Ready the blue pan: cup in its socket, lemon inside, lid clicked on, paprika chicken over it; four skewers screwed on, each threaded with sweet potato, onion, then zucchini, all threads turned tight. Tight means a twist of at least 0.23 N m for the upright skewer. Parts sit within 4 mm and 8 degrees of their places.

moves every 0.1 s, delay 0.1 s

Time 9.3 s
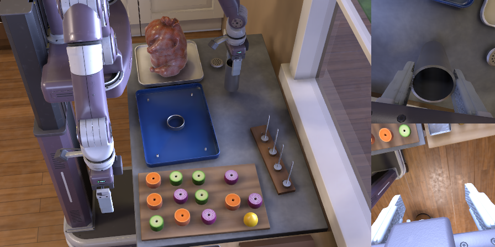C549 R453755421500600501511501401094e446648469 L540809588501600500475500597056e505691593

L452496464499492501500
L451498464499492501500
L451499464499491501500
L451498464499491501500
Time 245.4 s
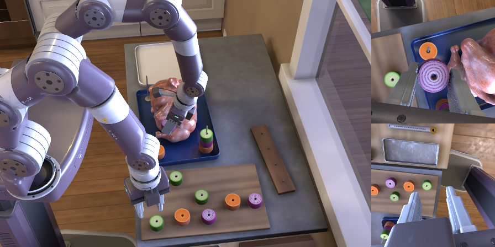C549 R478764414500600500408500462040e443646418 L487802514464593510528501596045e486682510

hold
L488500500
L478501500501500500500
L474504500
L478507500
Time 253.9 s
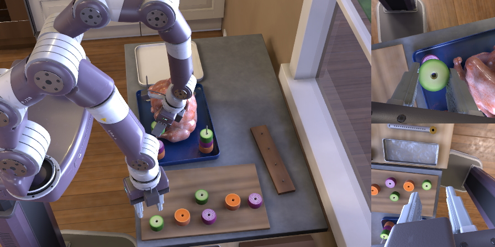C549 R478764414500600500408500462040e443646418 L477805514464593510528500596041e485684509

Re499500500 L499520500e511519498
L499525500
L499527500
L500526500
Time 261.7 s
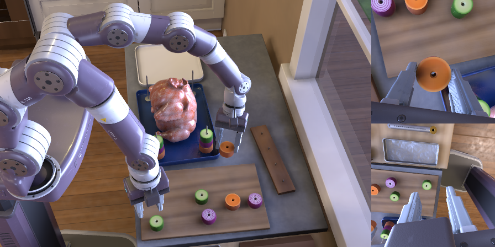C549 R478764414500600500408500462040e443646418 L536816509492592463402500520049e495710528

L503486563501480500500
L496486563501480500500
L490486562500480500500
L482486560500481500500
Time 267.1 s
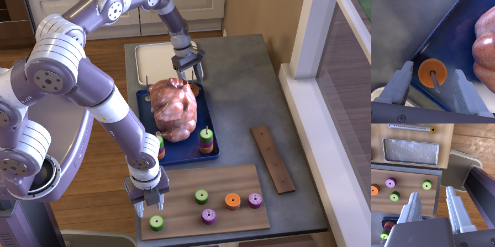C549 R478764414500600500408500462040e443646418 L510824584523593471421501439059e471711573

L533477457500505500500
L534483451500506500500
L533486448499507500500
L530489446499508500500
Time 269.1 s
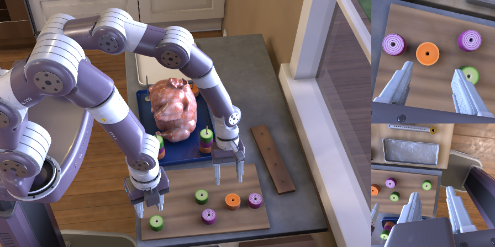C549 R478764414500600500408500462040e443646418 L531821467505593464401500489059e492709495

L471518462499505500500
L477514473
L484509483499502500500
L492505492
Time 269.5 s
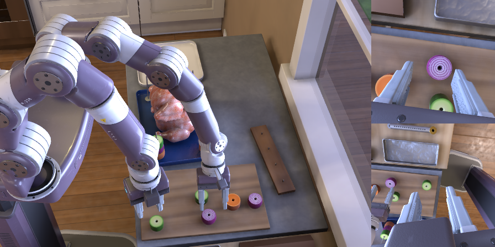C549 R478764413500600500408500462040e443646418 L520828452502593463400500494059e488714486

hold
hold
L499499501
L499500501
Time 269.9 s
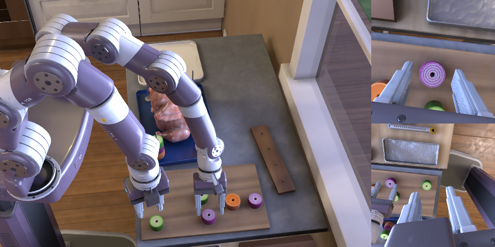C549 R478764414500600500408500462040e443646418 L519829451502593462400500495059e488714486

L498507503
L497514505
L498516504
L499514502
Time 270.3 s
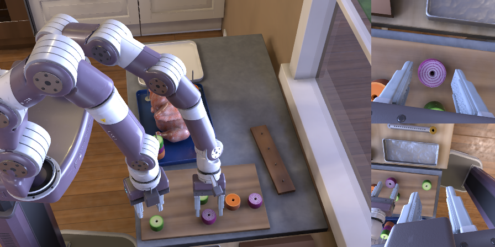C549 R478764414500600500408500462040e443646418 L518834452502593462400500495059e488719486

L499511501
L499509501
L499505501
hold
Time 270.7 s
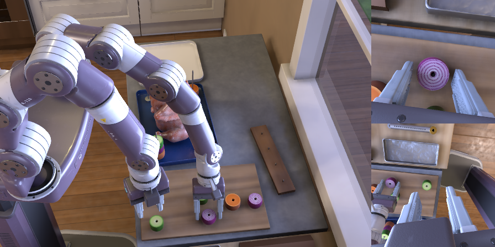C549 R478764414500600500408500462040e443646418 L518838452502593462400500495059e487723487

hold
hold
hold
L499500501
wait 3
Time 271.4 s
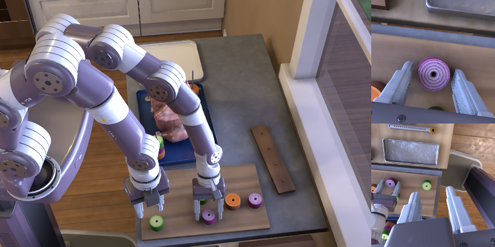C549 R478764414500600500408500462040e443646418 L518839452502593462400500495059e487724487

L499499501500500500497
hold
L499499501500500500497
hold
L499499501500500500497
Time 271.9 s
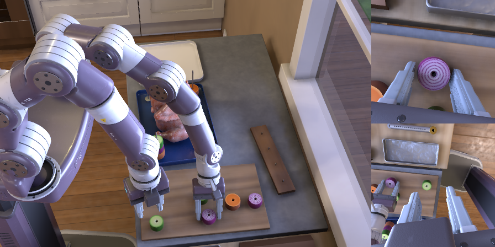C549 R478764414500600500408500462040e443646418 L518839452502593462400500495053e487724487

hold
L499499501500500500497
hold
L499499500500500500497
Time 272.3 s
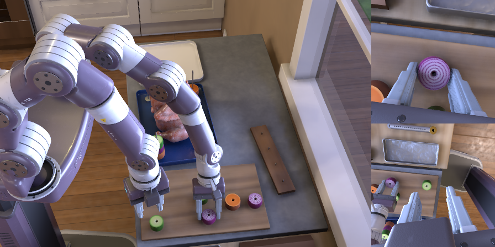C549 R478764414500600500408500462040e443646418 L518839452502593463400500495048e488724487

hold
L499491501
L499477501500499500497
L504465509500498500500
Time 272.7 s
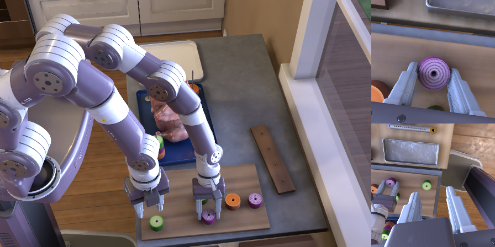C549 R478764414500600500408500462040e443646418 L519836452502593463400500495046e488719487

L511458523500497500500
L517459536500496500500
L521465547500495500500
L520472553500494500500
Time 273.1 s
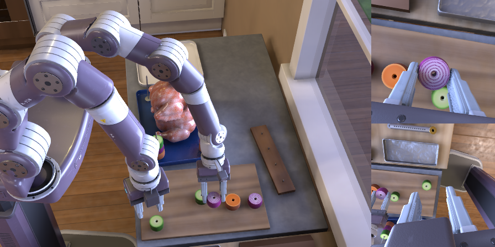C549 R478764413500600500408500462040e443646418 L524820463504593463400501490045e491704497

L518477555500493501500
L516481557501493501500
L514483559501493500500
L511485560501492500500
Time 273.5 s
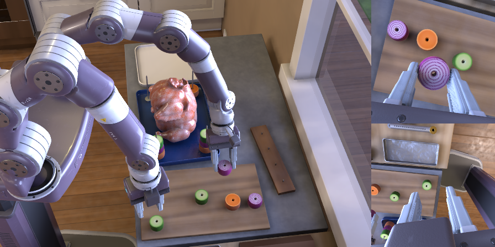C549 R478764414500600500408500462040e443646418 L532811486508593463402500480045e492697513

L508487562500492500500
L505488563500492500500
L502490562501492500500
L498492562501492500500
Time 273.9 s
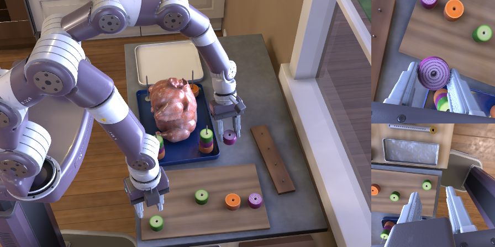C549 R478764414500600500408500462040e443646418 L536805512512593464405500469045e491693530

L494492562501492500500
L490493562501492500500
L485494560500492501500
L481495560500492500500
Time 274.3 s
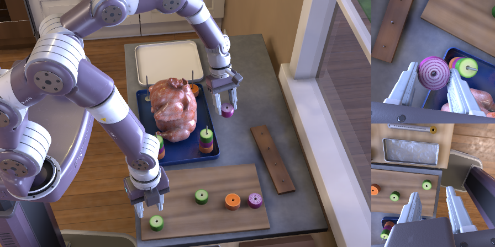C549 R478764414500600500408500462040e443646418 L533803538516593466409500458045e486692546

L477496558501492500500
L472497556501492500500
L466498553501493500500
L461498549501493501500
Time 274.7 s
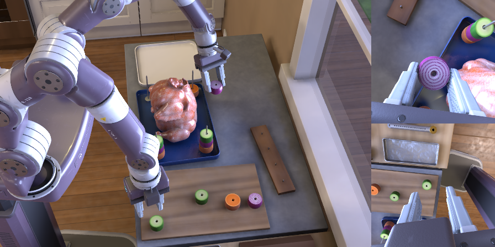C549 R478764414500600500408500462040e443646418 L523801563520592468415501448045e477691560

L457498546500494501500
L457499542500494500500
L458499536501495500500
L464499527501497501500
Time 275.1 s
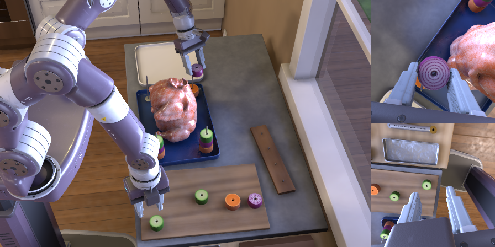C549 R478764414500600500408500462040e443646418 L506801582523592470420501440045e465690572

L474499518501498501500
L484499510
hold
hold
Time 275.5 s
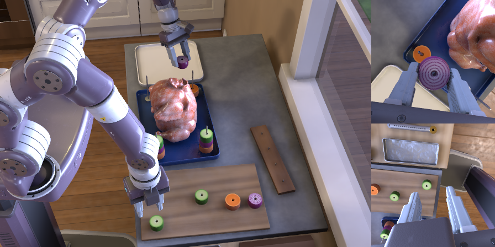C549 R478764414500600500408500462040e443646418 L497801589523593471421501438045e461689575

L499499500
hold
L505499499
L515500496499500500500
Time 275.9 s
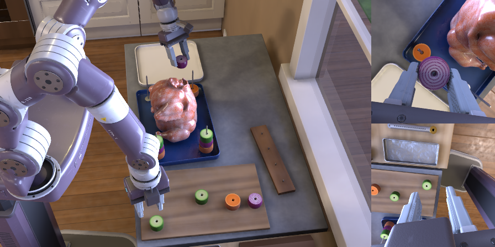C549 R478764414500600500408500462040e443646418 L497801589523593471421500438045e461690575

L522503495
L524506496
L517509497
L507511498
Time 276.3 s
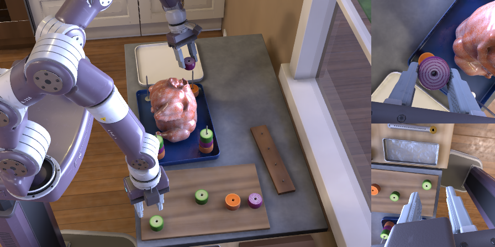C549 R479764414500600500408500462040e443646418 L506804588522593470421499439045e466695574

L500515499
L499518499
L499524499
L499531499
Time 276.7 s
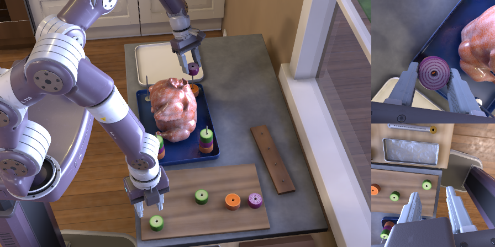C549 R478764414500600500408500462040e443646418 L507811587523593470421500438045e467703575

L499534499
L499532500
L499526500
L499519499
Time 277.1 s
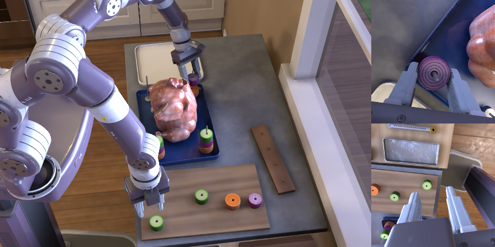C549 R479764414500600500408500462040e443646418 L507826587523593470421499439045e468716575

L499511499
hold
hold
hold
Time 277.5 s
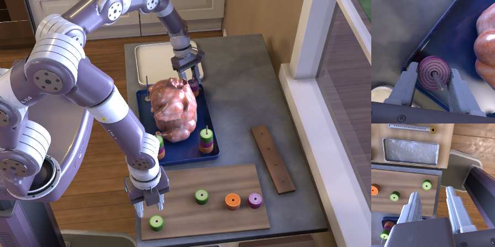C549 R478764414500600500408500462040e443646418 L507830587523593470421500438045e468719575

hold
hold
hold
L499498498
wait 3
L499499499500500500512
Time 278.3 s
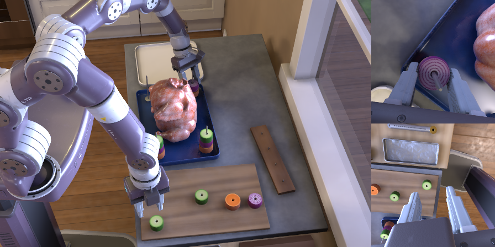C549 R478764414500600500408500462040e443646418 L507830587523593470421500438045e468719575

hold
hold
hold
L499491499
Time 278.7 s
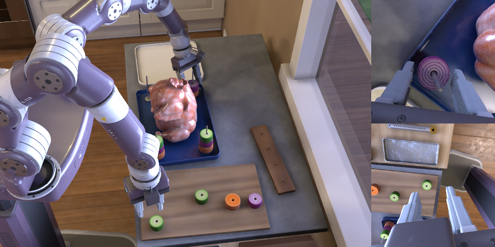C549 R478764414500600500408500462040e443646418 L507830587523593470421500438057e468719575

L500478498
L509471490500502499500
L523472475500504500500
L534479460500506500500
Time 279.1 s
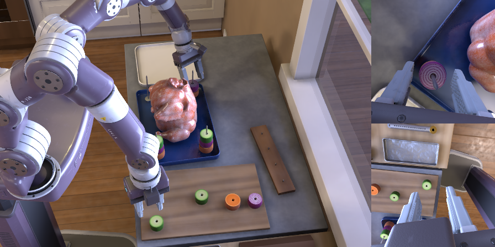C549 R478764414500600500408500462040e443646418 L512820582523593470420500440057e471709572

L538486452500507500500
L536492447500508500500
L534495445500509500500
L530497442499510499500
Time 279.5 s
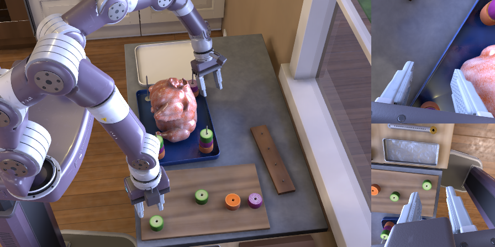C549 R479764414500600500408500462040e443646418 L528816561518593468413500450057e482706558

L526499441499510499500
L522500438499511500500
L518501437500511500500
L513502436500511499500
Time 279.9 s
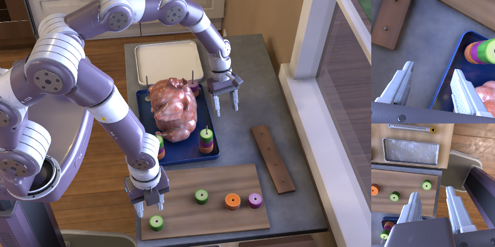C549 R478764414500600500408500462040e443646418 L538817535513593466406500465057e490708542

L507503435499511499500
Re500500500 L500505436499511499500e511502462
L493506437499510500500
L486508437499510500500
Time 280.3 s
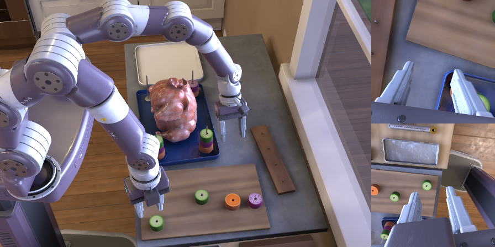C549 R479764414500600500408500462040e442646418 L539819508507593464402500480057e495708525

L480510438500510500500
L474511442500509500500
L468513445499509500500
L465513451499508499500
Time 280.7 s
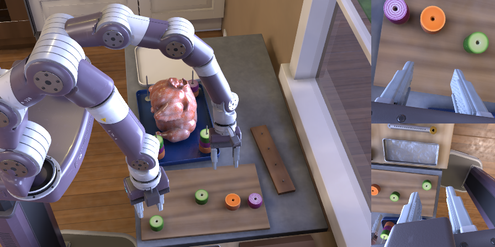C549 R478764414500600500408500462040e443646418 L529824483502593463400500494057e494709508

L464514458499507499500
L468512466499505500500
L476509476499503500500
L486505487500502500500
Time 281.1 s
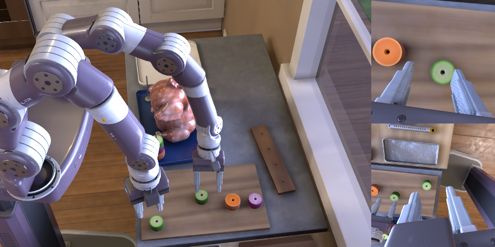C549 R478764413500600500408500462040e443646418 L516829468500593463400500501057e490711497

L493502495
hold
hold
hold
hold
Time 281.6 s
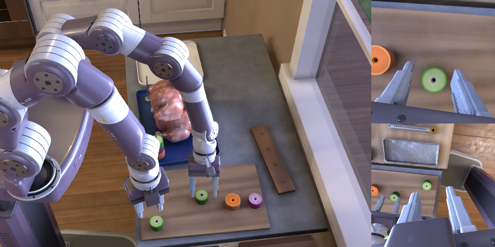C549 R478764414500600500408500462040e443646418 L515830467499593463400500502057e490712496

hold
L500500501
hold
L499499501
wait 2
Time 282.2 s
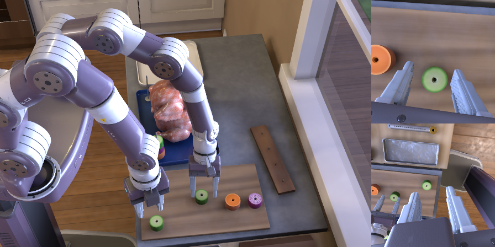C549 R478764414500600500408500462040e443646418 L515830467499593463400500502057e490712496

L496505506499500500497
L494511511
L495514509
L498513504
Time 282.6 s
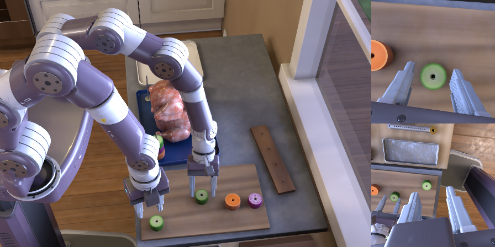C549 R478764414500600500408500462040e443646418 L513833470499593462400500502054e490715498

L498512501
L499510500
L499505500
hold
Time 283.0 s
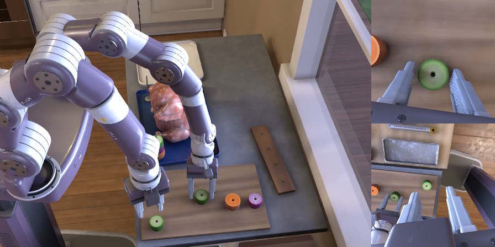C549 R478764414500600500408500462040e443646418 L513838470499593462400500502054e490720498

hold
L499499501500500500497
hold
L499499500500500500497
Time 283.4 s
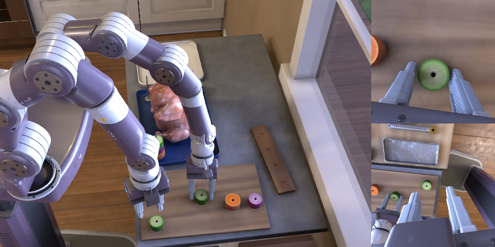C549 R478764414500600500408500462040e443646418 L513838470499593462400500502051e490720498

hold
L499499500500500500497
hold
L499500501500500500497
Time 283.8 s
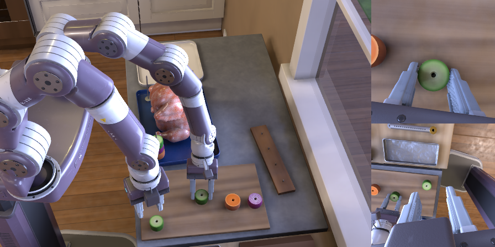C549 R478764414500600500408500462040e443646418 L513838470499593462400500502045e490720498

hold
L499499501500500500497
hold
L499497500
L500483501
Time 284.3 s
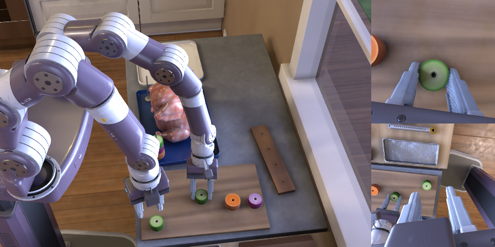C549 R478764414500600500408500462040e443646418 L513838470499593462400500502042e490719498

L502468504500499500497
L510458517500497500500
L519455532500495500500
L524460544500494500500
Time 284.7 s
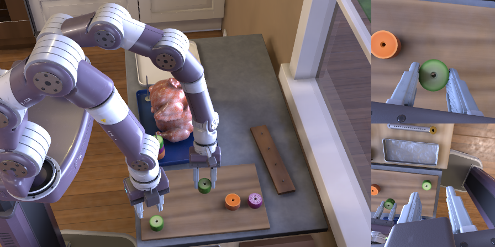C549 R478764413500600500408500462040e443646418 L518822477501593462400500498042e491705504

L526467552500493500500
L524475557500492501500
L521479560500491501500
L518481563501491500500
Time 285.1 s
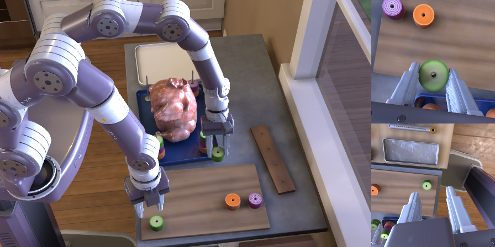C549 R479764414500600500408500462040e443646418 L528811500505592462401499487042e492696520

L514483564501491500500
L509486564501491500500
L505489566501491500500
L499490567501490500500
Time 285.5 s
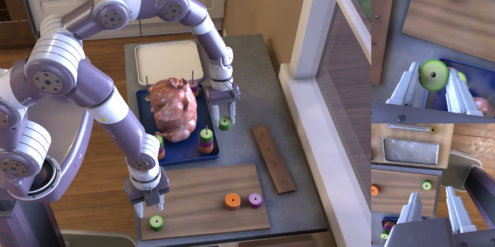C549 R478764414500600500408500462040e443646418 L533805527510593463404500474042e490694538

L493492567500490500500
L486493566500490500500
L479495563501491500500
L473496561501491500500
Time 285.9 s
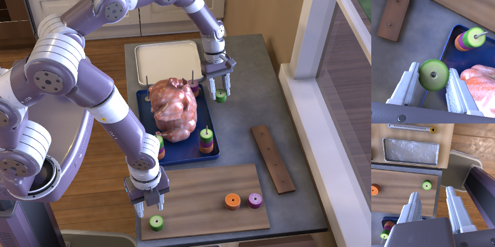C549 R478764414500600500408500462040e443646418 L528802555515592465408500460042e483694554

L467497558501492500500
L460498553501492500500
L455498548501493501500
L452499542501493501500
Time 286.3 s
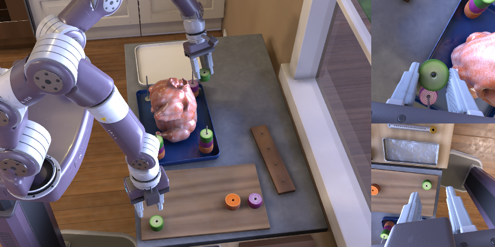C549 R478764414500600500408500462040e443646418 L512802578519592467413500450042e471692568

L455499534501494500500
L465499525
L475499516501498501500
L487499508
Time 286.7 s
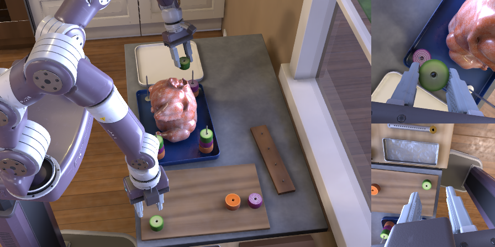C549 R478764414500600500408500462040e443646418 L498802589521593469417500445042e462691576

hold
L499499500500500500500
L499499499
hold
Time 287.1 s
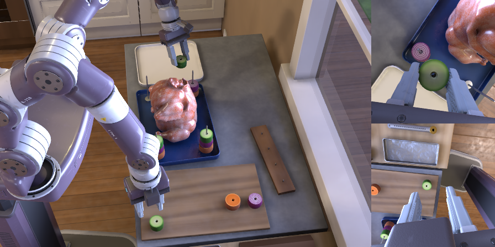C549 R479764414500600500408500462040e443646418 L497802590521593469417500444042e461691576

hold
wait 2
L499498498
hold
hold
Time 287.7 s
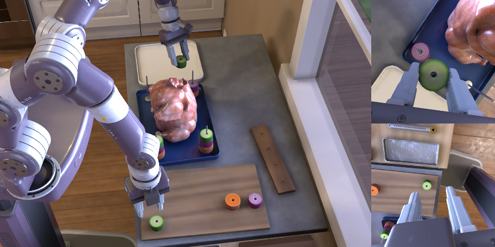C549 R478764414500600500408500462040e443646418 L497802589521593469417500444042e461690576

hold
L510500496
L521501494
L525504493
L522508493
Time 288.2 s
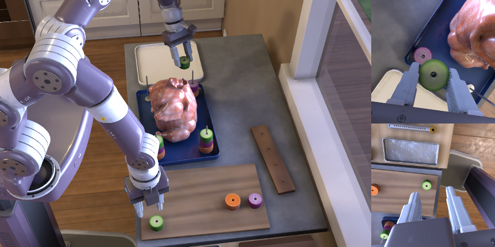C549 R478764414500600500408500462040e443646418 L503802588521593469417500444042e465693574

L513511496
L504514498
L499519499
L498524499
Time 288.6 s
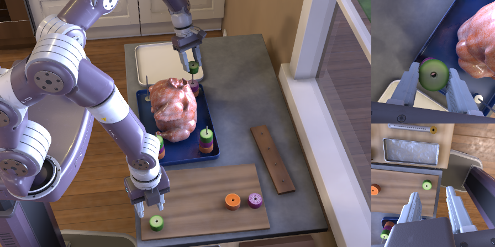C549 R478764414500600500408500462040e443646418 L508808587520593469417500444042e468700574

L499527499
L499527499
L499522499
L499515499
